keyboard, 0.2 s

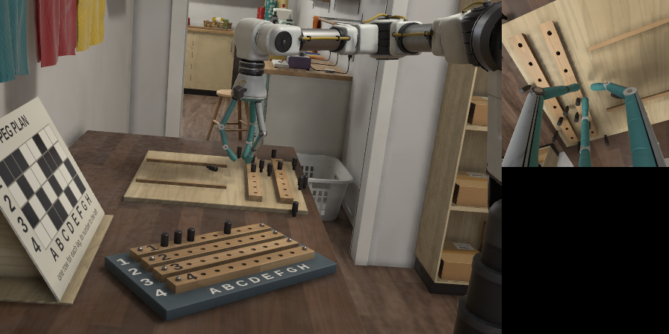R 14 381 1440, -1 100 1, -67 -2 74, 25, tips 0 -19 200, 17 9 199, -17 9 199. Base. Camera 453, 2 27 96, 100 -9 0

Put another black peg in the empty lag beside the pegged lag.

> a2 r4 w1 i2 q8 j2
